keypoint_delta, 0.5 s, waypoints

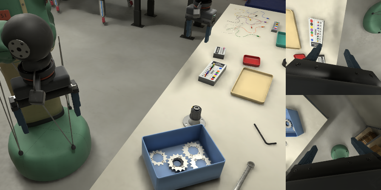R -210 447 451, 0 100 0, -88 0 -48, 110. L 230 530 1023, 0 100 1, -81 0 59, 73. Camera 690, 0 64 77, 100 -1 0

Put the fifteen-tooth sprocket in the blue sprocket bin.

R501501500501499499501499499 L492505404512500512490500486
